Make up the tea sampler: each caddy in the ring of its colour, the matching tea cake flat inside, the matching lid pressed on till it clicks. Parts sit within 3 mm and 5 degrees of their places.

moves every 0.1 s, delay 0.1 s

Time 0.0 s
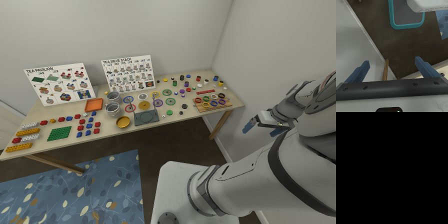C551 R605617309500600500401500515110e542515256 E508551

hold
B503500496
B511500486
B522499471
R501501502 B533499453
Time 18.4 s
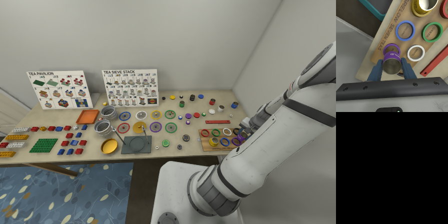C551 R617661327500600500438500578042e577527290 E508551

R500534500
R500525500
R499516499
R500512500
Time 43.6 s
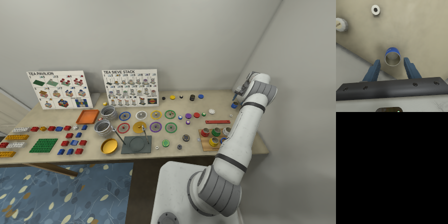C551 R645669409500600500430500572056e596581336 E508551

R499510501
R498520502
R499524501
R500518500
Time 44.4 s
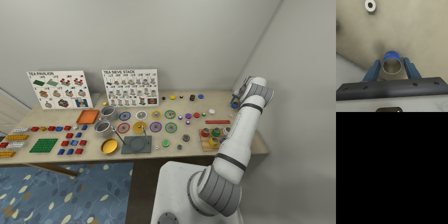C551 R644678409500600500430500572056e596586337 E508551

hold
R500500500500500500476
hold
hold
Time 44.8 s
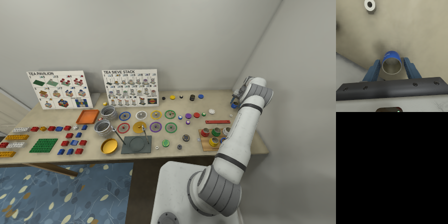C551 R644678410500600500430500572052e596586337 E508551

hold
hold
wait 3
R500483500
R498467498
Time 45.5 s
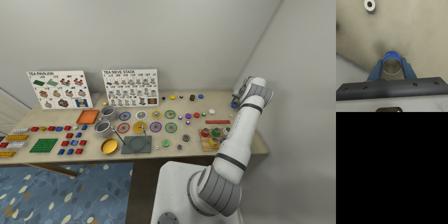C551 R644678410500600500430500572042e596587337 E508551

R493457488
R485462474
R479472462
R474481455
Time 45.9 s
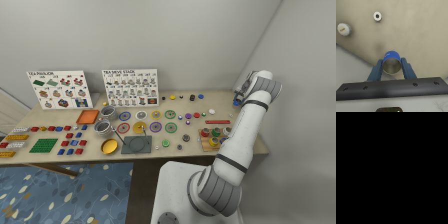C552 R641665405500600501430500572042e593572332 E508551

R472490451
R472494451
R472497450
R472498450
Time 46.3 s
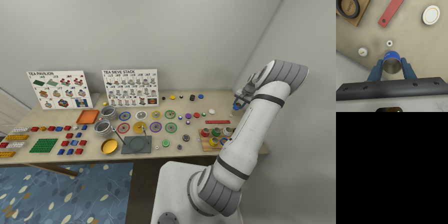C551 R631659387500600501430499572042e587551321 E508551

R472499450
R472499450
R472499451
R472499451
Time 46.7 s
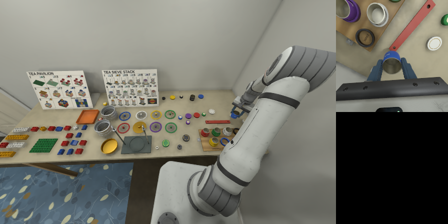C551 R620659367500600501430499572042e580538310 E508551

R472499451
R472499451
R471499451
R472500451
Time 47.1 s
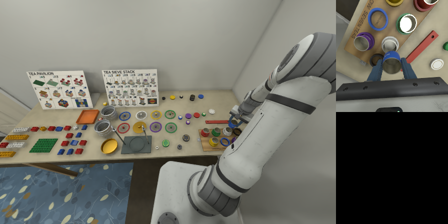C551 R608659347500600501430499572042e573529299 E508551

R474503454
R478505461
R486504477
hold
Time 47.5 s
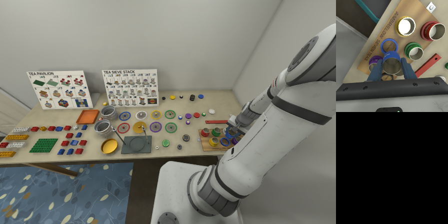C551 R598660329500600501430499572042e568523289 E508551

hold
hold
hold
R502516499
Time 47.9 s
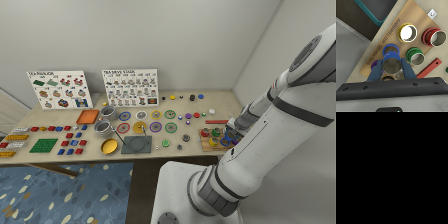C551 R597660327500600500430500572042e567523288 E508551

R503531499
R502534499499501500500
R501525500
R500516499
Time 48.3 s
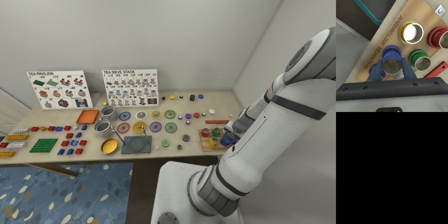C552 R597670327499600500431500572042e573527295 E508551

R500513500
R500508500
R500504500500500500515
R500501500500500500513
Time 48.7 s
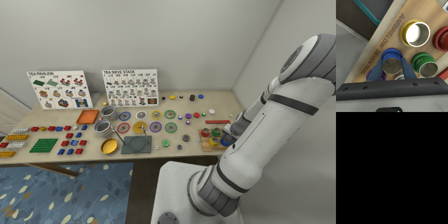C552 R597675327500600500431500572042e576531300 E508551

R500500500
hold
hold
hold
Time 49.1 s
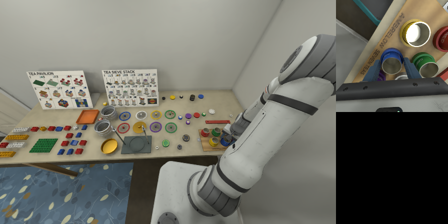C551 R598676327500600500431500572055e577531300 E508551

R500485500
R498472503
R492474520
R485489539
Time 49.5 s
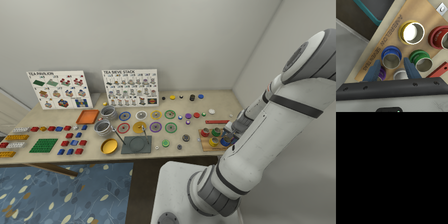C551 R597669328500600500431500572055e573528296 E508551

R481499553
R479500554
R479499553
R479500554
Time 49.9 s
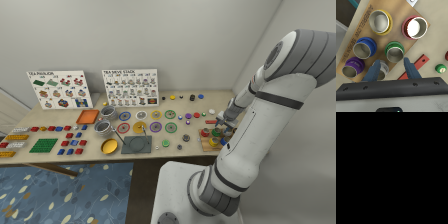C551 R589667348500600499431501572055e568529303 E508551

R479501555
R479500554
R479500554
R479500554
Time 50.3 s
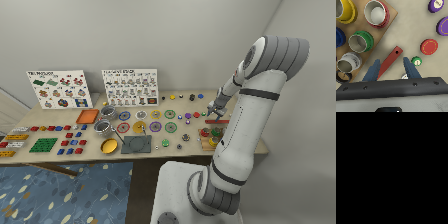C551 R581667369500600499431501572055e563535314 E508551

R479501554
R480500554
R480500554
R479500554
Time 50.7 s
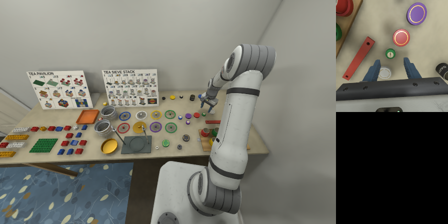C551 R573667391500600499431501572055e559543325 E508551

R479501553501499500500
R479501553
R480502553
R479502553
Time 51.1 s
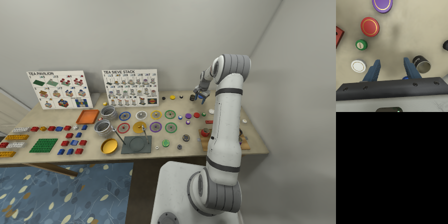C551 R564667412500600499430500572055e554554336 E508551

R481503550
R483502543
R490502526
R496500510
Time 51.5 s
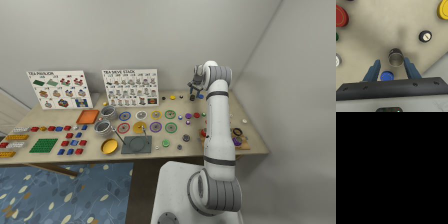C552 R557668431500600499430500572055e551570346 E508551

R500499501
hold
hold
R500511500
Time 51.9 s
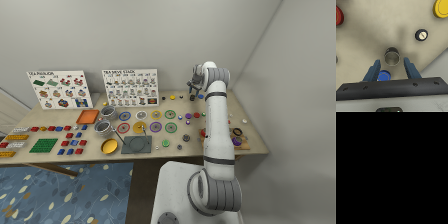C552 R556669432500600500430500572055e550572347 E508551

R501521500
R500525500
R500518500
R500510500
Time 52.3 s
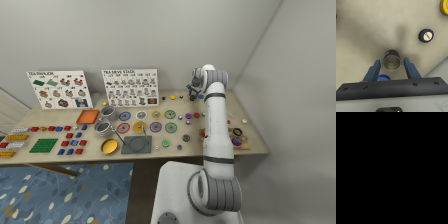C552 R557676432500600500430500572055e550576349 E508551

R500506500
hold
hold
R500499500500500500476
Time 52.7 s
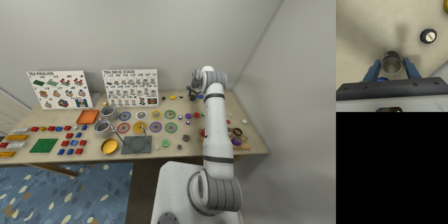C551 R557678432500600500430500572055e550578350 E508551

hold
hold
hold
hold
hold
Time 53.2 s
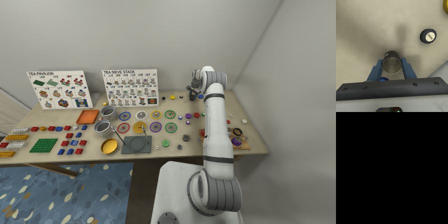C551 R557678432500600500430500572043e550578350 E508551

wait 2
R500483499
R502467497
R510458488
R519465476
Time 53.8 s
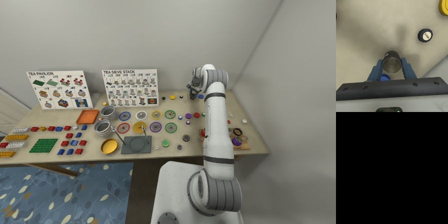C552 R557672432500600500430500572042e550574348 E508551

R528476465
R533485458
R536493454
R537496454
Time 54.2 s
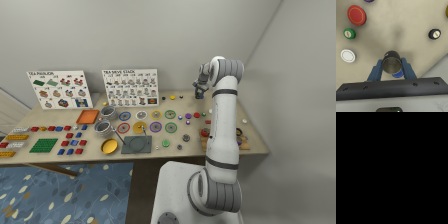C551 R567662420500600500430500572042e555559339 E508551

R537498454
R537498454
R536499454
R536499454
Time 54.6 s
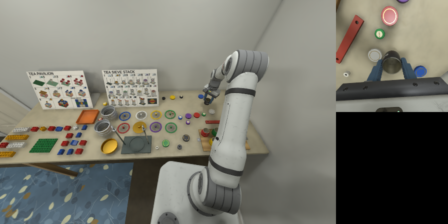C551 R581661401500600500430500572042e562548329 E508551

R536499454
R537499454
R537500454
R536500455
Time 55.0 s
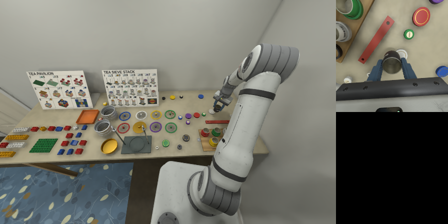C551 R596661383500600500430500572042e569541319 E508551

R536500455
R536499455
R537499454
R536500455
